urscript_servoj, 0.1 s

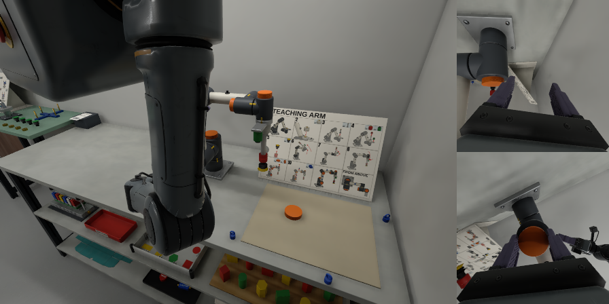R joints -12 7 -72 81 55 4 25, 299 79 116, 92 30 -25, -24 94 25, 57. L joints 19 49 -30 93 -52 0 14, 517 223 218, 36 -66 -65, 93 24 27, 72. Torso joints 612. Base. Camera -170 -490 585, 66 55 -51, 62 -78 -5
servoj([-0.2111, 0.1174, -1.2627, 1.4078, 0.9565, 0.0753, 0.4374]) # right
rq_move(101) # right
servoj([0.3278, 0.8562, -0.5189, 1.6155, -0.9156, -0.0065, 0.2459]) # left
rq_move(61) # left
set_torso([0.612])
set_base([0.000, 0.000, 0.0000])

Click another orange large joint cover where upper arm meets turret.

servoj([-0.2024, 0.1082, -1.2567, 1.3962, 0.9480, 0.0714, 0.4396]) # right
rq_move(128) # right
set_base([0.000, 0.000, 0.0001])
